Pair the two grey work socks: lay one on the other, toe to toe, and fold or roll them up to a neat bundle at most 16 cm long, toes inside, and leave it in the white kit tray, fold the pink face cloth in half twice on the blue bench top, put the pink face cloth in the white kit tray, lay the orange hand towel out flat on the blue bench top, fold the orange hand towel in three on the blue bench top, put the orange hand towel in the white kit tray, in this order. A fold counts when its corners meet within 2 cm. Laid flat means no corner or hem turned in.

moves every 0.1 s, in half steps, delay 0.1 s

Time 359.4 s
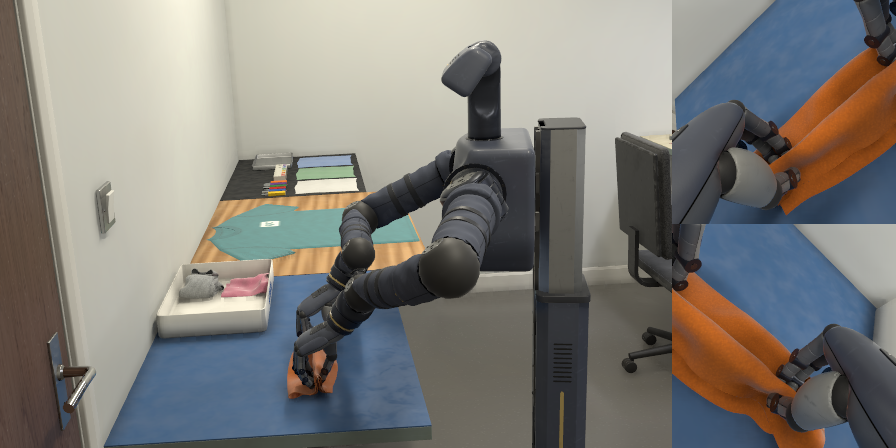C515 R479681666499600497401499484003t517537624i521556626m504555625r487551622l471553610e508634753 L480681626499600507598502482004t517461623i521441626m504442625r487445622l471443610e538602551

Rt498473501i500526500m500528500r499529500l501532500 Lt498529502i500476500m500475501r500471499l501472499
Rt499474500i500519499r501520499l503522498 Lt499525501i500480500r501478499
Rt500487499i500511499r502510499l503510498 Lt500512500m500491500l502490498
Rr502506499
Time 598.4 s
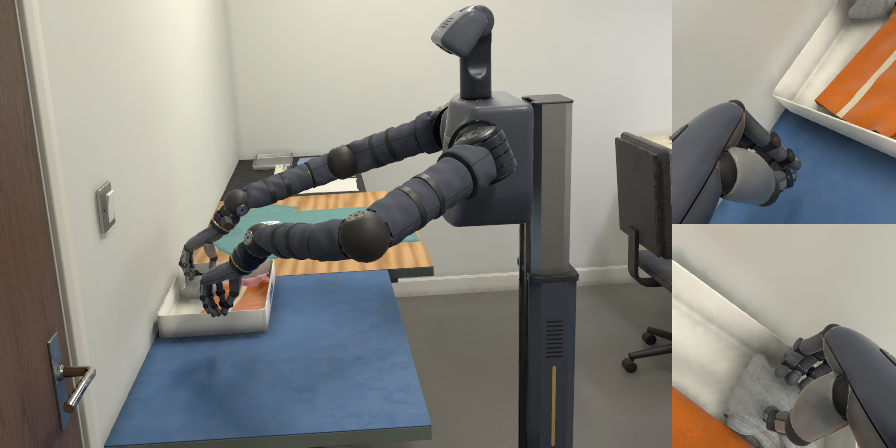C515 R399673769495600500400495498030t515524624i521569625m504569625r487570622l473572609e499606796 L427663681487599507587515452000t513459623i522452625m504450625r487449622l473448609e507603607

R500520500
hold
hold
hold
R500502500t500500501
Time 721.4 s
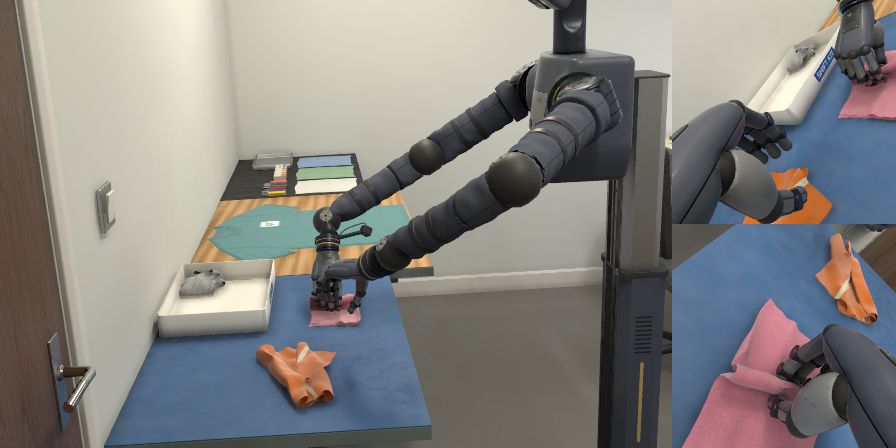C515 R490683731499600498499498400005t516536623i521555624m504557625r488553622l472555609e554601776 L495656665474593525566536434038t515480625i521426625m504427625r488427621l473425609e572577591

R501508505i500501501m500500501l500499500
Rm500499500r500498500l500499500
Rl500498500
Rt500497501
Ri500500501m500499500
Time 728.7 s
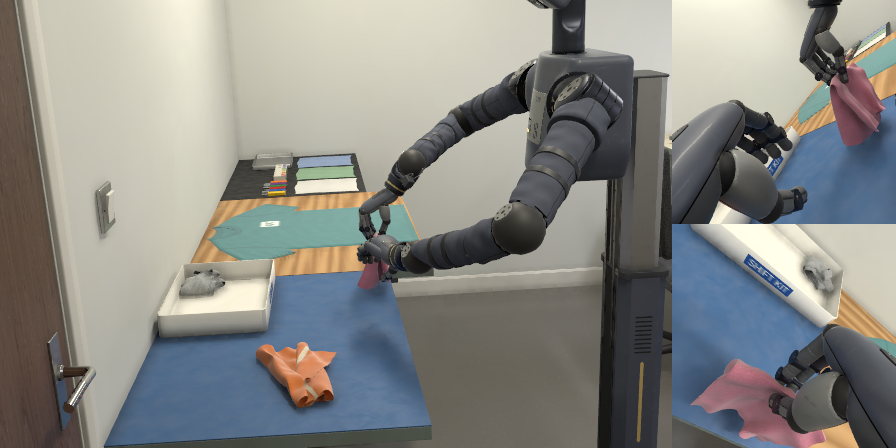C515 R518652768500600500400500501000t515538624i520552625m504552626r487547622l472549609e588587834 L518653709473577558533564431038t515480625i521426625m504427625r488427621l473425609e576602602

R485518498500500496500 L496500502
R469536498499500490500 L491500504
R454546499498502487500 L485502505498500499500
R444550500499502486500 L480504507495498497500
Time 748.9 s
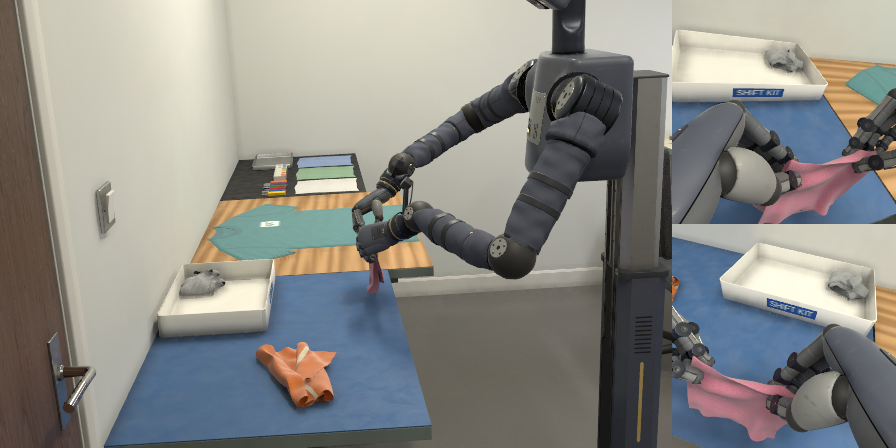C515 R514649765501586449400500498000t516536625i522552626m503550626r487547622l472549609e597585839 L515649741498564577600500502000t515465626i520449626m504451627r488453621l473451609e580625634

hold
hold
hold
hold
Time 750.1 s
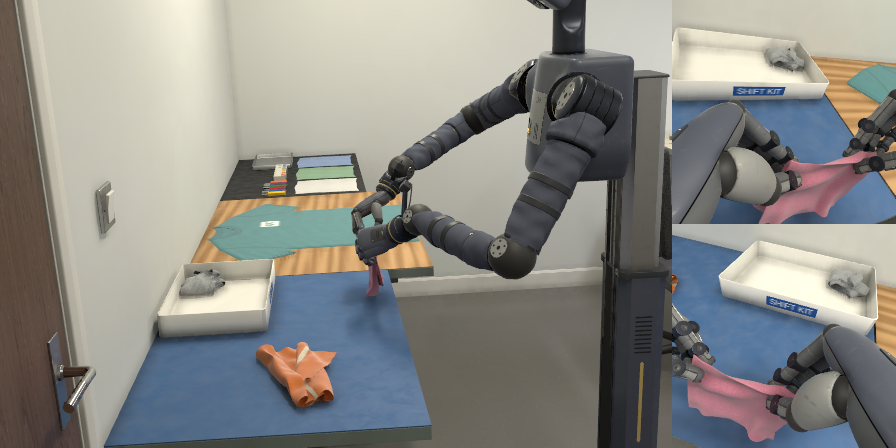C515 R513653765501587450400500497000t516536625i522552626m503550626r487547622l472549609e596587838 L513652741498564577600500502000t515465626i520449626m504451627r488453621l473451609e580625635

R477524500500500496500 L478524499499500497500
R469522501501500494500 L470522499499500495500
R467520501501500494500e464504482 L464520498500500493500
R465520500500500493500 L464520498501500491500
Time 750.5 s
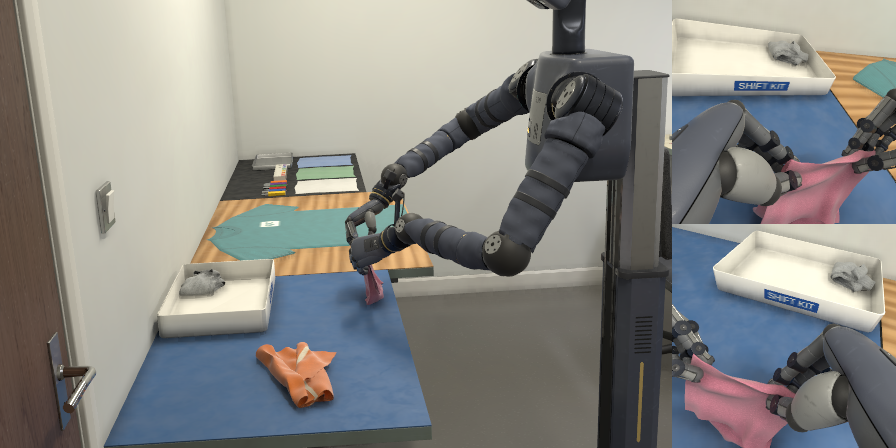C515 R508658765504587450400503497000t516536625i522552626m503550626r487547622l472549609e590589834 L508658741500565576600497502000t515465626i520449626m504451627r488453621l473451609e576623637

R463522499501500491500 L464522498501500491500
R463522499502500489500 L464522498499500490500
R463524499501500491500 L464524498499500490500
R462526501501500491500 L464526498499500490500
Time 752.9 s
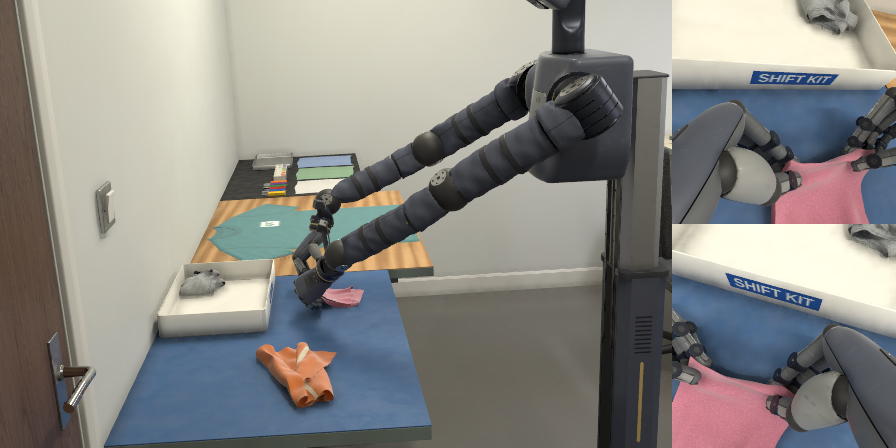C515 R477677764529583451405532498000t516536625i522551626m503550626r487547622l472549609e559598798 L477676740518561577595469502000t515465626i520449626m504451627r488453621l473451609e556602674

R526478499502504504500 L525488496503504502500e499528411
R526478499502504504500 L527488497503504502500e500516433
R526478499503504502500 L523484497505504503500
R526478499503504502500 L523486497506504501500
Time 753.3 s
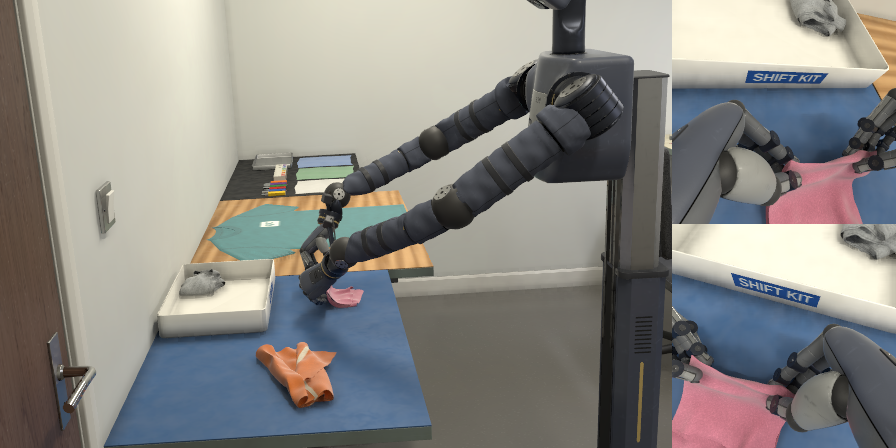C515 R483672764525585453405530502000t516536625i522551626m503550626r487547622l472549609e565596810 L482673740519559578596471498000t515465626i520449626m504451627r488453621l473451609e556606658

R524478498502504504500e516476540 L523484497505506503500
R526478499504504505500e515476537 L521484496505506503500
R526478499505504503500 L521486496505504503500
R526480499505504503500 L523486497505504503500
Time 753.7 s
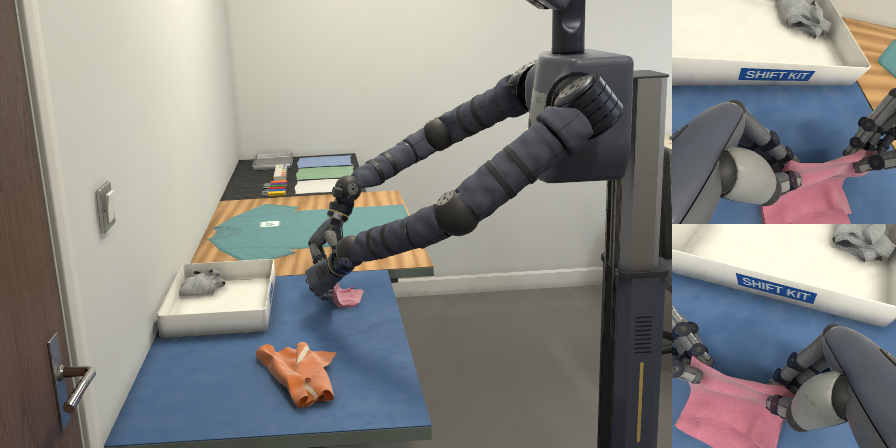C515 R488668764521587455404527507000t516536625i522551626m503550626r487547622l472549609e569591818 L487669739521557580596473494000t515465626i520449626m504451627r488453621l473451609e556607650

R524480498505504503500 L523484497505504503500
R524480498505504503500 L521484496505504503500
R524480498505502503500 L521484496505504503500
R527480497505502503500 L523486497507504504500
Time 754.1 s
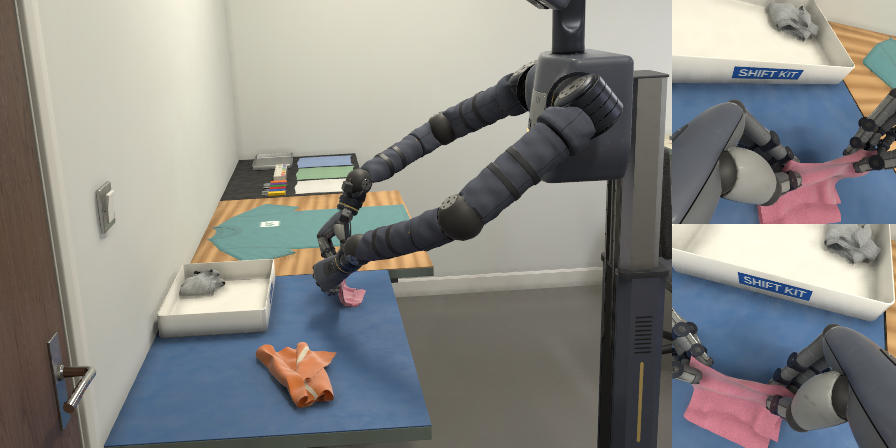C515 R494664763517589458403523510000t516536625i522551626m503550626r487547622l472549609e573589823 L492666739522554581597476490000t515465626i520449626m504451627r488453621l473451609e557607643

R527480497505504503500 L523486497507504504500
R524482498505504503500t501520493 L520486498505504503500e502496476
R514488499 L513490498
R504496500
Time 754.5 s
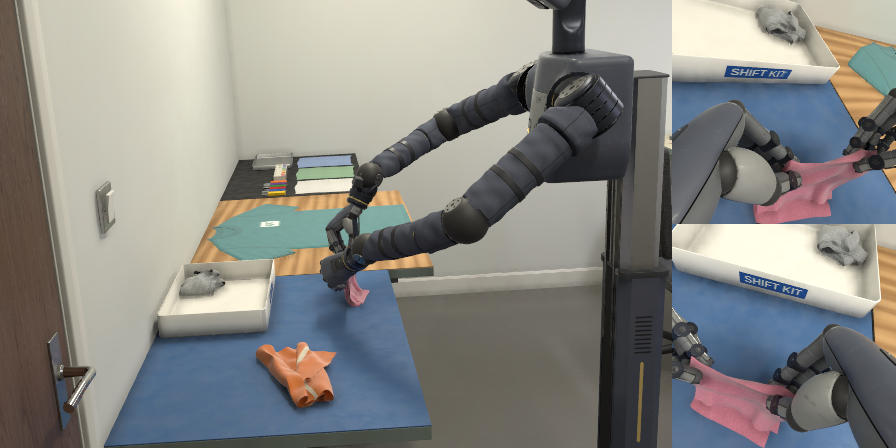C515 R498660763514591461403521514000t516536625i522552626m503550626r487547622l472549609e576587827 L496663739522552583597479487000t515465626i520449626m504451627r488453621l473451609e558607639

hold
hold
R500500500499500495500 L501498498499500495500
R503498499497500485500 L504496498498500487500
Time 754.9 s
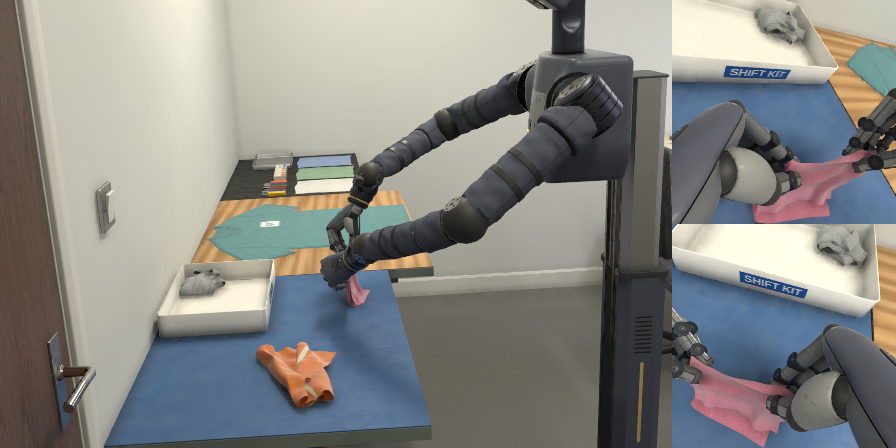C515 R498660763516590460404523513000t516536625i522552626m503550626r487547622l472549609e576587826 L496663739523552582596477487000t515465626i520449626m504451627r488453621l473451609e558607639

R502496501497500477500 L504494498496502479500
R500496500496500472500 L504496498496502472500
R499498502495500469500 L503498499495500469500
R499500502496498467500 L501498498496500467500
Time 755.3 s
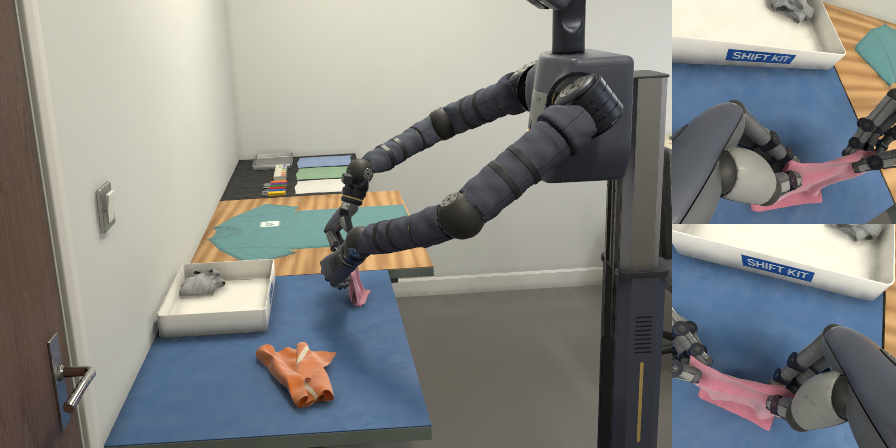C515 R499660763533584457410542512000t516536625i522551626m503550626r487547622l472549609e571586823 L497662738533548581590458488000t515465626i520449626m504451627r488453621l473451609e556604641

R497502501496498467500 L501498498496500467500
R496502500497500470500e467500465 L502500497494500471500
R498502499497500477500 L501500498495500476500
R500500500498500483500 L501500498498500483500
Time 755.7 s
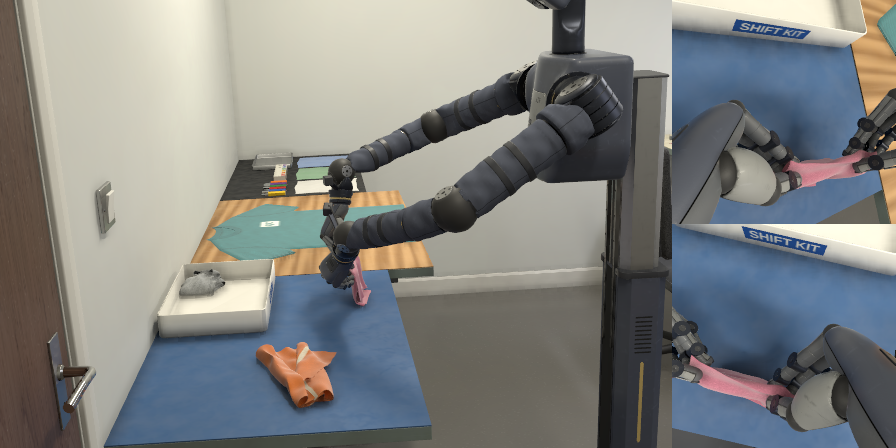C515 R499660762551573455421561510000t516536625i522551626m503550626r487547622l472549609e564587816 L498662738543542580579439490000t515465626i520449626m504451627r488453621l473451609e554602646

R500498500499500490500 L503500499499502490500
R500498500
hold
hold
hold
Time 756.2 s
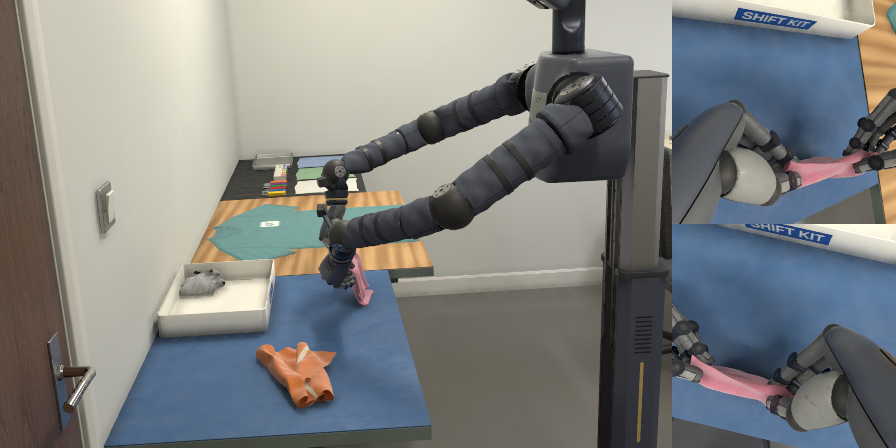C515 R500660762554571455424564510000t516536625i522551626m503550626r487547622l472549609e563587814 L498662738545541579576436489000t515465626i520449626m504451627r488453621l473451609e553602647

R496512502501500503500 L496510500500498504500
R491522504499500506500 L492520502499498506500
R488524505497500512500 L489524503498498511500
R488524505498500515500 L487522502498500515500
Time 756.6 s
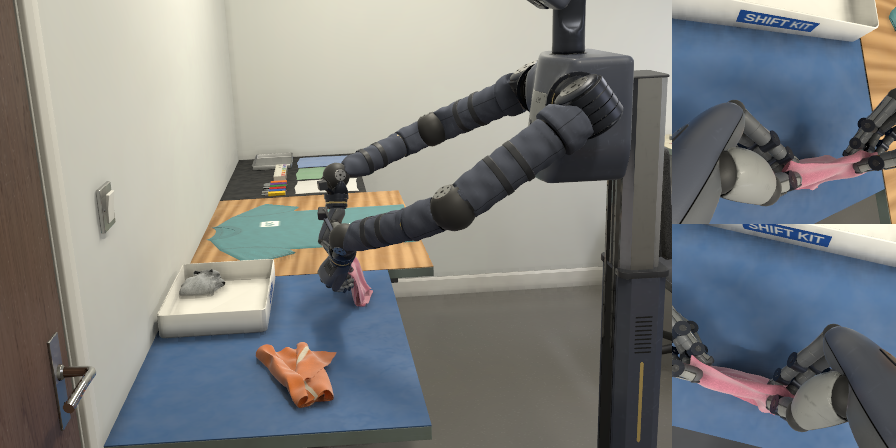C515 R498663763551573454421561509000t516536625i522551626m503550626r487547622l472549609e563589813 L496665739543543579579440491000t515465626i520449626m504451627r488453621l473451609e554603649

R491524504498500520500 L487520502496500519500
R491524504498502524500 L487520502496500523500
R491526504497502526500 L487518502497500526500
R491524504495500527500e520510517 L488518500497500526500
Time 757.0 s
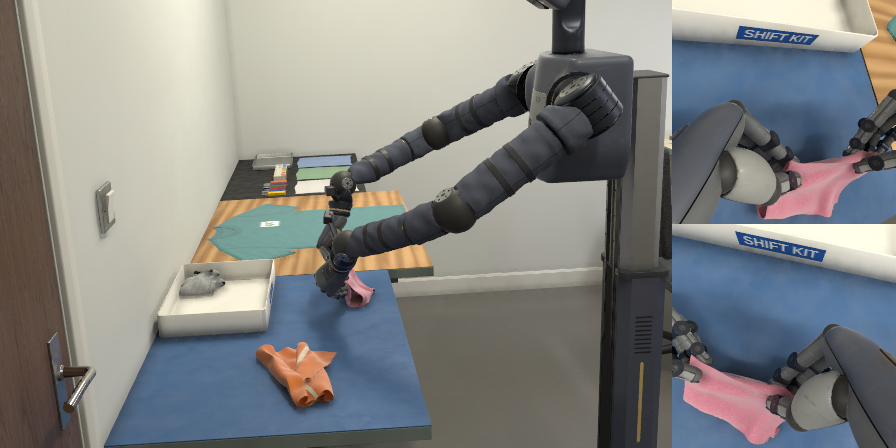C515 R495669763538579453412547509000t516536625i522551626m503550626r487547622l472549609e567592816 L493670739535552578588453492000t515465626i520449626m504451627r488453621l473451609e555605651

R491518504498500524500 L490514501498500524500
R495514501498500520500 L493512500498500520500
R497508501 L496506500498500511500
hold
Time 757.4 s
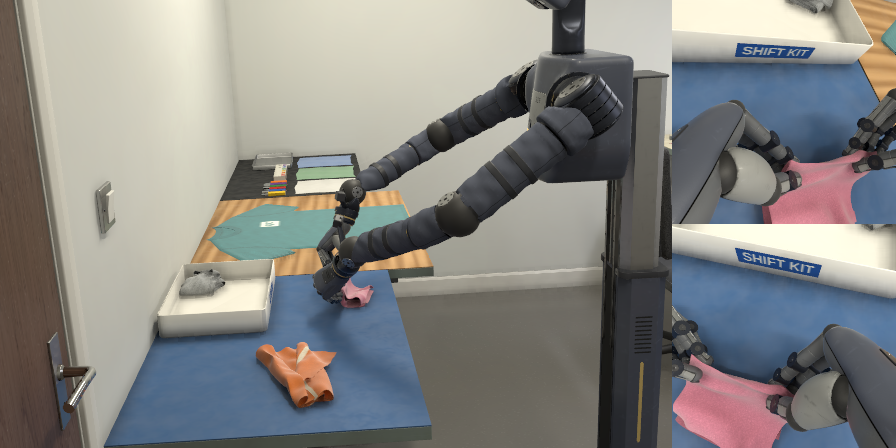C515 R493673764527583451406534507000t516536625i523552626m503550626r487547622l472549609e570594818 L491673739527558577594466492000t515465626i520449626m504451627r488453621l473451609e557607651

hold
L499500497
R499500502 L498500499
R493504500497502501500 L491504499498500499500
R487510502496502500500 L485508498497500498500
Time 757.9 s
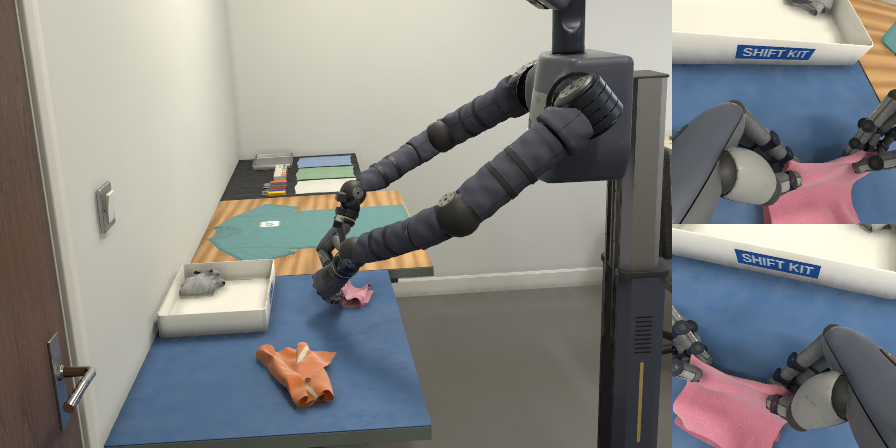C515 R493673764526583451406534508000t516536625i523552626m503550626r487547622l472549609e570594818 L491673739527558577594466492000t515465626i520449626m504451627r488453621l473451609e557607651

R485512503497502498500 L479508500497502498500
R483512502498502496500 L479510500497502498500
R483512502498504496500 L479510500497502498500
R487512502497504498500 L484508500497504498500
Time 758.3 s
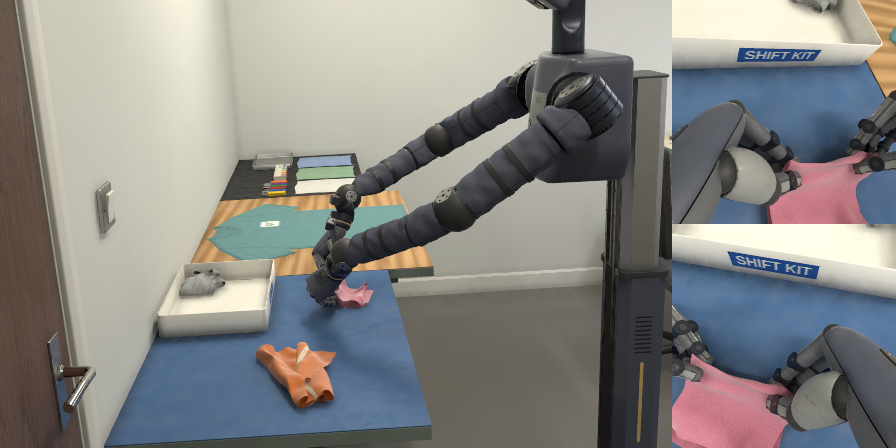C515 R489676764527581448407537509000t516536625i523552626m503550626r487547622l472549609e568597813 L486676739530559575593464492000t515465626i520449626m504451627r488453621l473451609e556606662

R492506502 L493504500
hold
L500500500
hold
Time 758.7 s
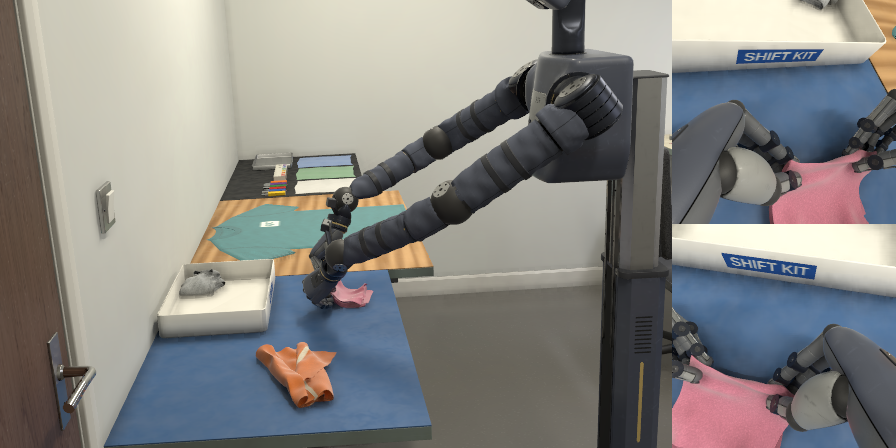C515 R488677764527580446408537509000t516536625i523552626m503550626r487547622l472549609e567597811 L485676740531560574592463491000t515465626i520449626m504451627r488453621l473451609e556605667

hold
hold
hold
hold
hold
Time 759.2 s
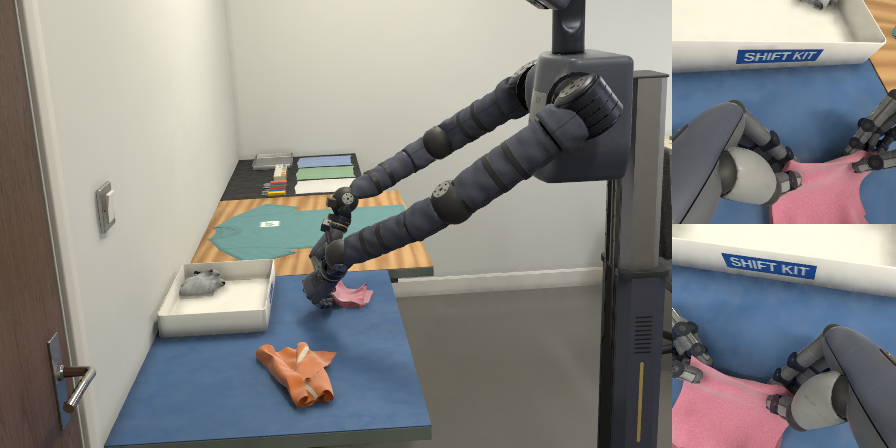C515 R488677764527580447408537509000t516536625i523552626m503550626r487547622l472549609e567597811 L485676740531560574593463491000t515465626i520449626m504451627r488453621l473451609e556605667

Rt500517494i498491497m501497498r500502500l500502500
Rt499504498i498502500m501507500r500507500l498509501
Rt499490499i499514500m501514500r499524502l499520501
Rt499485500i499520500m500518500r499523500l500522500
Rt499483500i500519498r500517499
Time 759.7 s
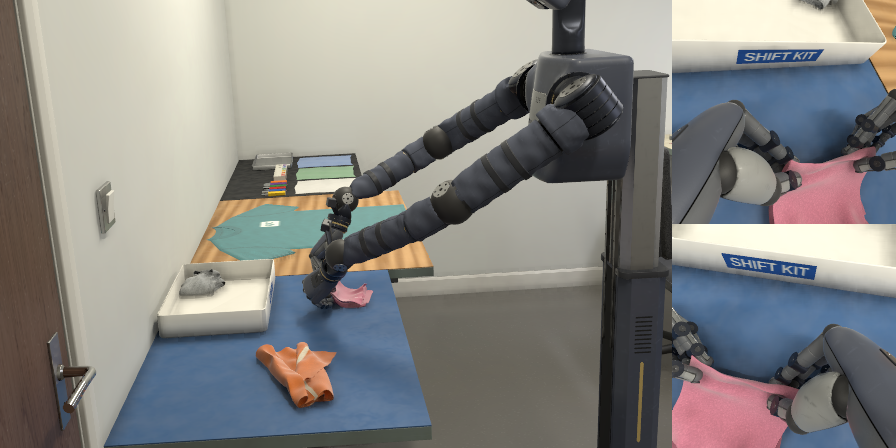C515 R488677764527580447408537509017t515530624i521562627m504562625r487566623l471567610e567597811 L485676740531560574593463491000t515465626i520449626m504451627r488453621l473451609e556605667

Rt499491500i500511498m500511500r501507498l501508499
Rt500497500i500503499m500506500l501503499
hold
Rm500501500l501501500
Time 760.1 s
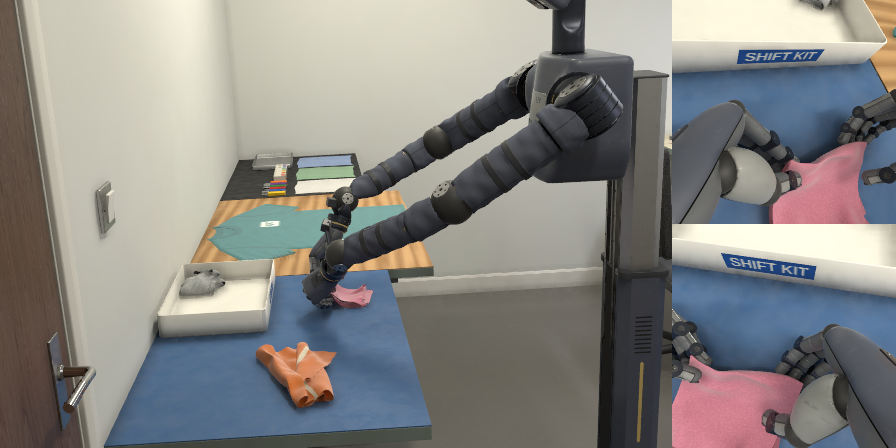C515 R488677764527580447408537509037t515521624i521572625m504573625r488573621l472575609e567597811 L485676740531560574593463491000t515465626i520449626m504451627r488453621l473451609e556605667

hold
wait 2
R499488509500500504500 L501482498499500506500
R499476518497498510500 L506462497499498513500e488498417
R500466523495498513500 L514450492502498517500e484484405
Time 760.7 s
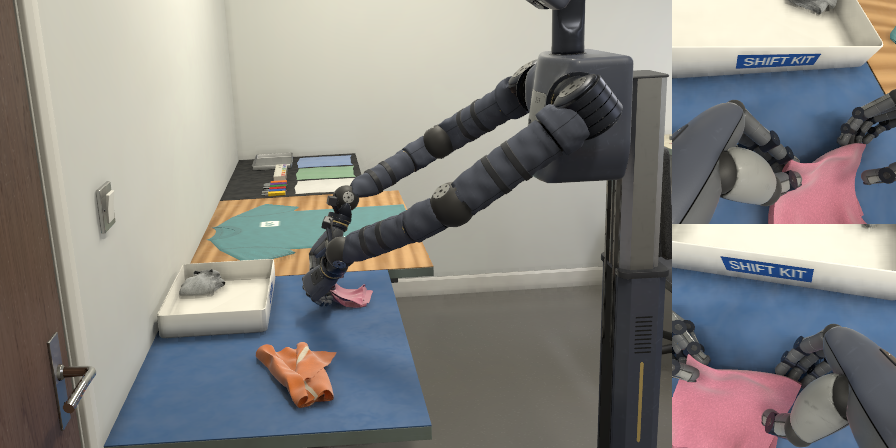C515 R487675766525581446407535509037t515521624i521572625m504573625r488573621l473575609e568597812 L485674740529561574594466492000t515465626i520449626m504451627r488453621l473451609e556605663

R500462523494498515500 L518444492503498518500
R506462522489498515500 L520436489503498518500
R509466519485498514500 L524428486502498517500
R514466515480498514500 L525422482501498514500
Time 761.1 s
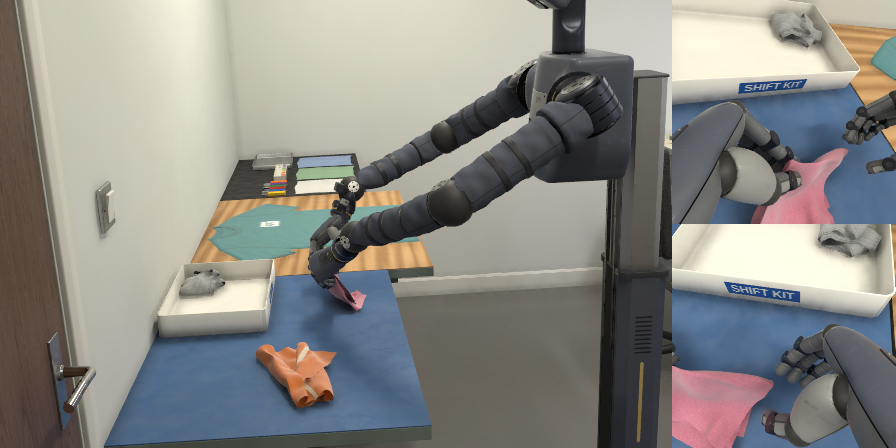C515 R488666771516578440403524505037t515521624i521572625m504573625r488573621l473575609e575595821 L489659737517564575598482493000t515465626i520449626m504451627r488453621l473451609e552598639

R518464513477498512500 L523418476501498514500
R521464512477498512500 L521416473498496515500
R520466509476498514500 L521414473498496515500
R522470499471498513500 L521418473499498513500
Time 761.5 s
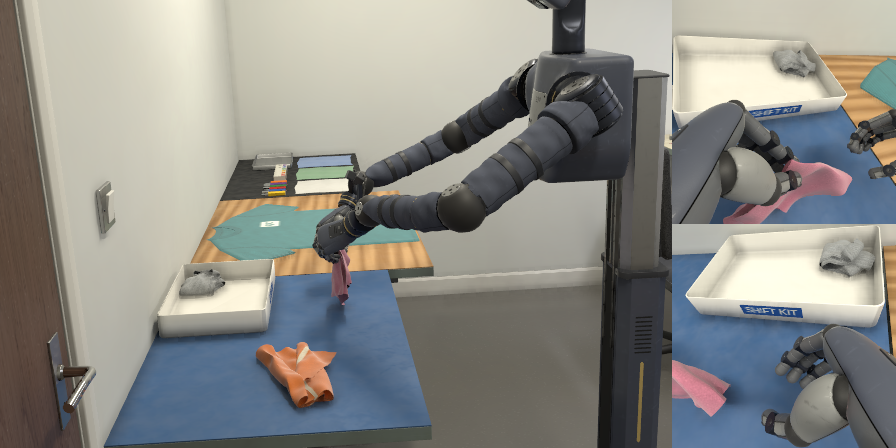C515 R492658773510568428401514500037t515521624i521572625m504573625r488573621l473575609e584597826 L493641731507567574600493497000t515465625i520449626m504451627r488453621l473451609e556598626

R522476485470498512500 L516422472498498511500e506476455
R525482466469500510500 L513428470496496507500e500468461
R525488450467502509500 L509434468495496504500
R525494441467502509500 L507440469497496501500
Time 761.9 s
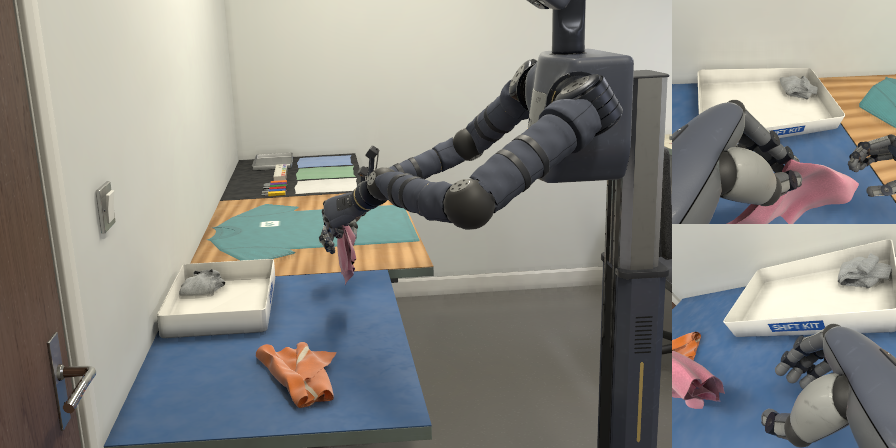C515 R497653766505550414400506497037t515521624i521572625m504573625r488573621l473575609e592605825 L496624724500569572600500500000t515465625i520449626m504451627r488453621l473451609e557592617

R525496438468502507500e525546473 L506444471496496500500
R521498448474502505500 L503454474
R515498462481500505500 L502468480498498499500
R510500478489500503500 L502482492
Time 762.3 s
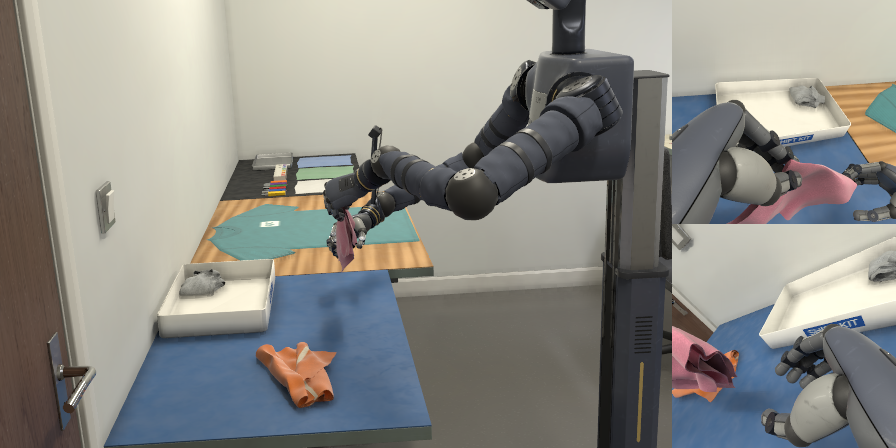C515 R501652754502533405400500498037t515521624i521572625m504573625r488573621l473575609e597614820 L497614719499570571600499502000t515465625i520449626m504451627r488453621l473451609e557587612

hold
hold
hold
L500500500
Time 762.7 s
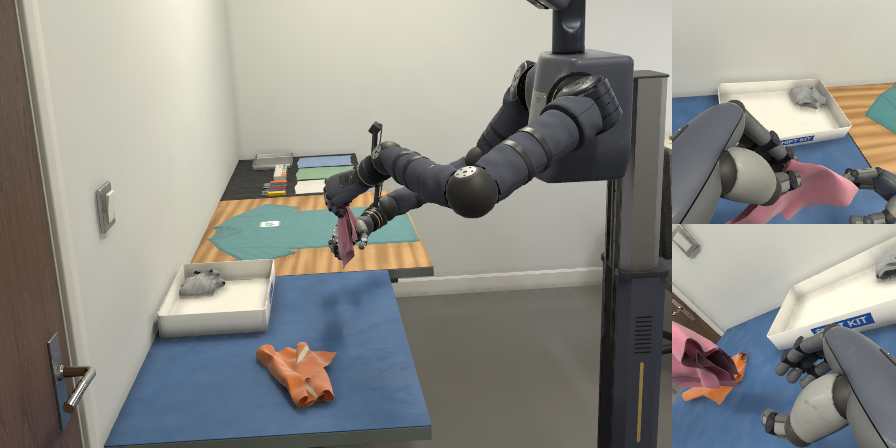C515 R502652753502531405400500498037t515521624i521572625m504573625r488573621l473575609e598615819 L497614719499571571600499502000t515465625i520449626m504451627r488453621l473451609e557587612

hold
hold
hold
hold
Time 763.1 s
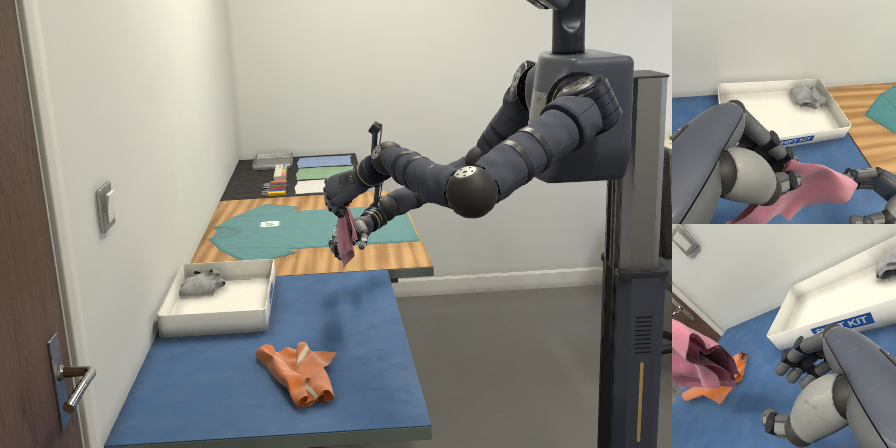C515 R502652753502531405400500498037t515521624i521572625m504573625r488573621l473575609e598614819 L497614718499570571600499502000t515465625i520449626m504451627r488453621l473451609e557587612

hold
hold
hold
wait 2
R490490489
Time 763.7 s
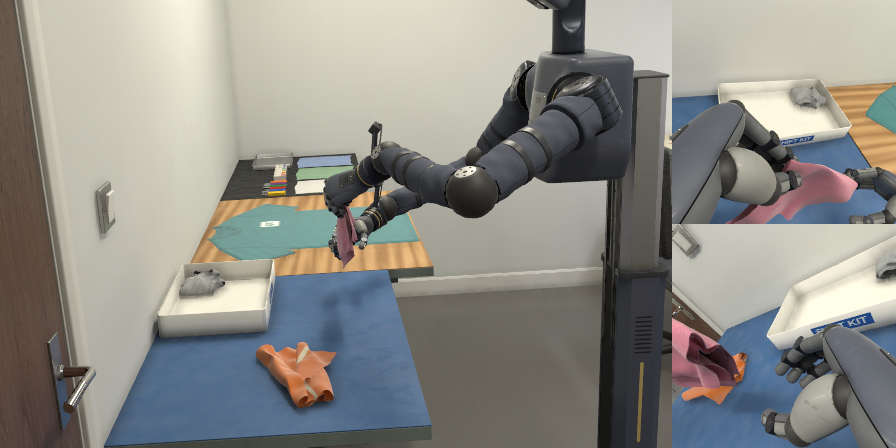C515 R502652753502531405400500498037t515521624i521572625m504573625r488573621l473575609e598614819 L497614718499571571600499502000t515465625i520449626m504451627r488453621l473451609e557587612

R482480480
R477474475500498500500
R476474474
R476474477
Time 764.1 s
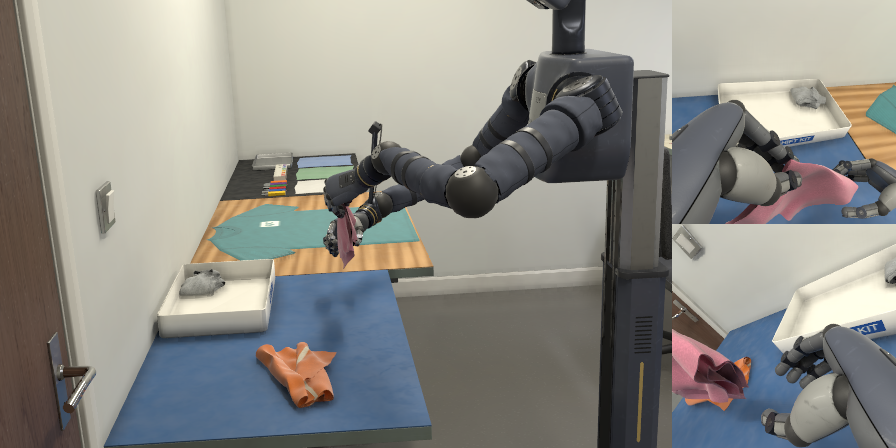C515 R497647748503531405400500497037t515521624i521572625m504573625r488573621l473575609e593613818 L497614718499571571600499502000t515465625i520449626m504451627r488453621l473451609e557587612

R480478479
R489486487
hold
hold
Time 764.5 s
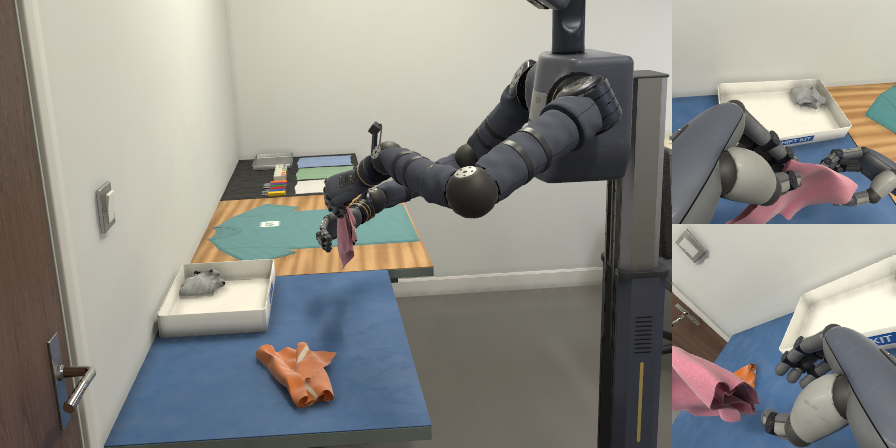C515 R494644745503531405400500497037t515521624i521572625m504573625r488573621l473575609e590612818 L497614718499571571600499502000t515465625i520449626m504451627r488453621l473451609e557587612

hold
R500498500
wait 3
R500500500
R500500500498500499500t500505500i500496500m500495500r500496500l500495500 L500496500
R500494500491500499500 L500480500
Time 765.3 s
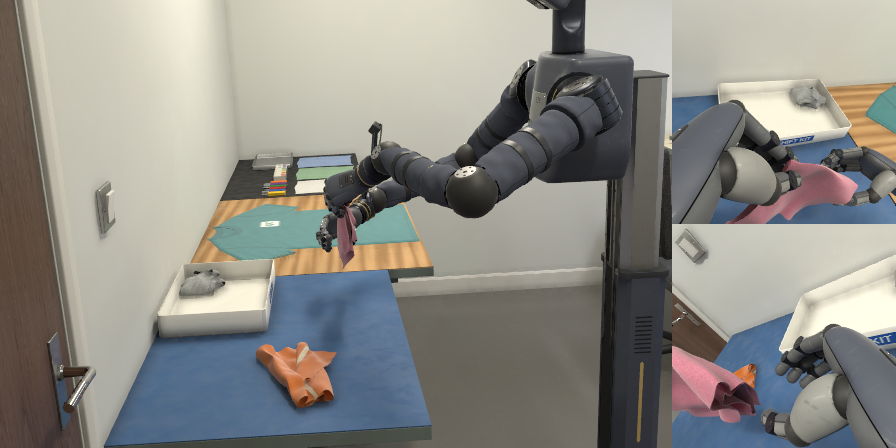C515 R494643746503531405400500497035t515522624i521572625m504572625r488572621l473574609e590612818 L497614718499571571600499502000t515465625i520449626m504451627r488453621l473451609e557587612

R502490501482500499500i500496500r500496500 L500460500
R502486501475500499500t500504499i500499500m500499500 L500442500499500502500e488464497
R502482501469500501500t501509498i500496499m500498499 L500432500
R502482501468500500500t500503500i500499500m500499500 L502428501
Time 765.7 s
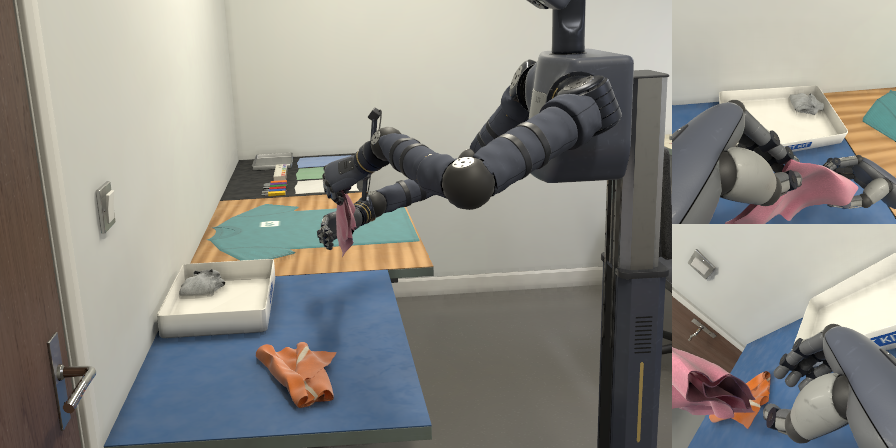C515 R494640746503513401400500497024t515528624i521568625m504568625r488568621l473570609e592617813 L497602718498571571600500503000t515465625i520449626m504451627r488453621l473451609e555580611

R502480501468500500500t500506499i500496500m500498500e511534462 L502428501
R501480498468502500500t499495501i500501501m500501501e512536456 L500428500
R503480495466500499500m500501500e510536450 L500430500
R504476486463500499500e507534444 L500442500
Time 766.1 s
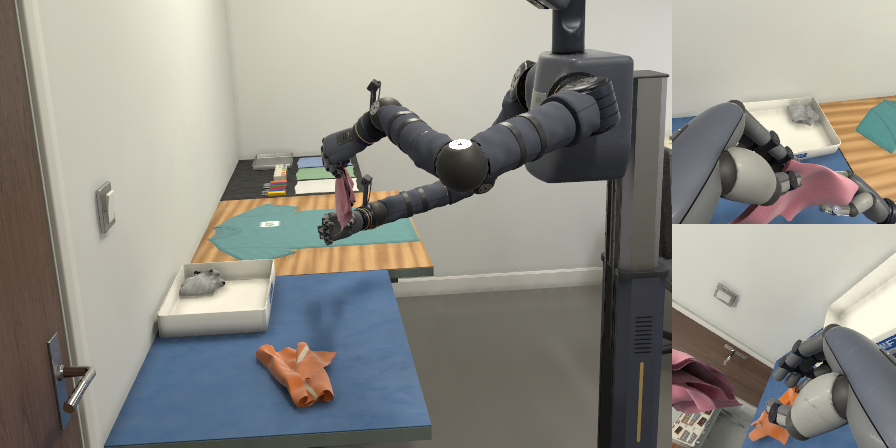C515 R495634745502488401400500498023t515529624i521566625m504567625r488568621l473570609e594624804 L497586719498571571600500503000t515465625i520449626m504451627r488453621l473451609e552572612

R503474479463500499500e508532440 L500454500
R503472471463500499500e505528436 L500464500
R503472467466500499500e505526431 L500472500
R501470466466500499500e505524429 L500474500
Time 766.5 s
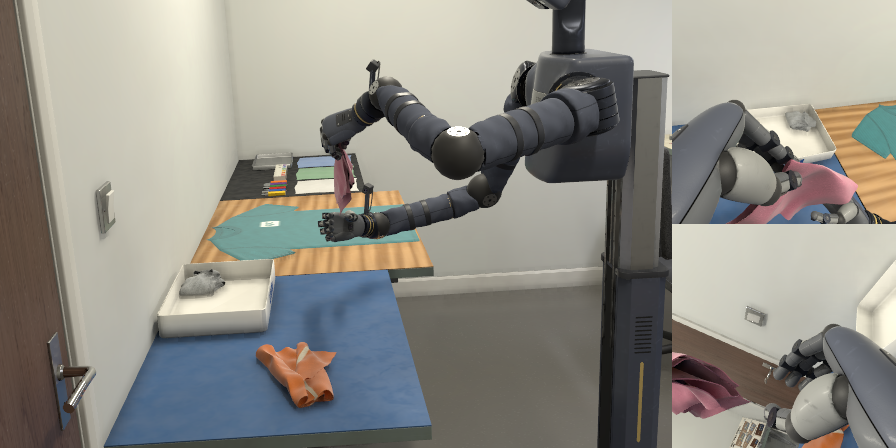C515 R495627740502462408400500498026t515527624i521567626m504568625r488568621l473570609e596631790 L497578719498571571600500502000t515465625i520449626m504451627r488453621l473451609e551568613

R503472467466500499500e504520430 L501478498
R503478471472500500500 L500482500
R501484478481500501500 L500488500
R502492489489500498500 L502494501
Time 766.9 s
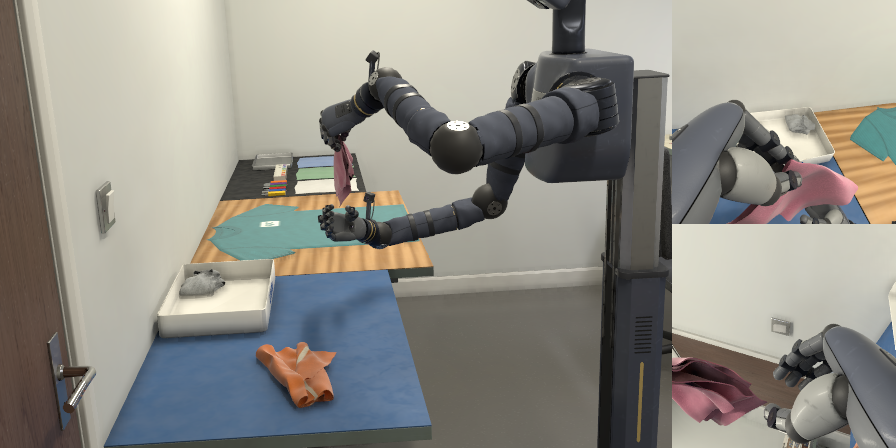C515 R496622734502444417400500498026t515526624i521567626m504568625r488568621l473570609e596634778 L497574718498571571600500502000t515465625i520449626m504451627r488453621l473451609e550565613

R501496498496500500500
hold
L500500500
hold
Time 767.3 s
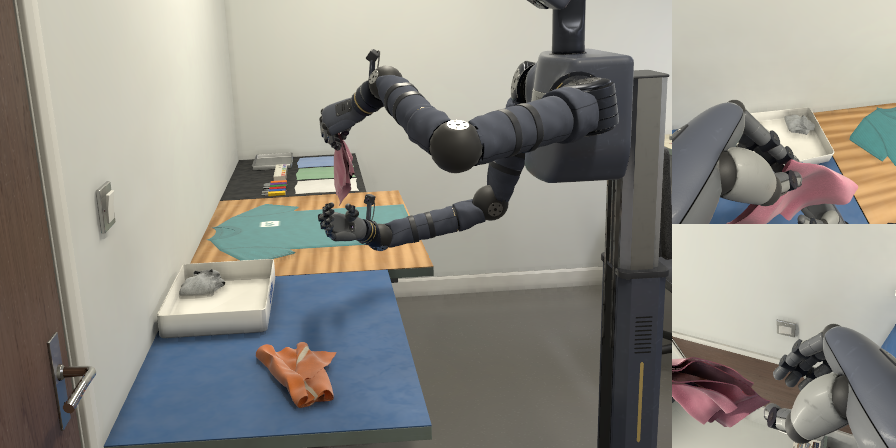C515 R496621734502442419400500498026t515526624i521567626m504568625r488568621l473570609e596634777 L497574719498571571600500502000t515465625i520449626m504451627r488453621l473451609e550565613

hold
R500500500
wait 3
L500500500
hold
hold
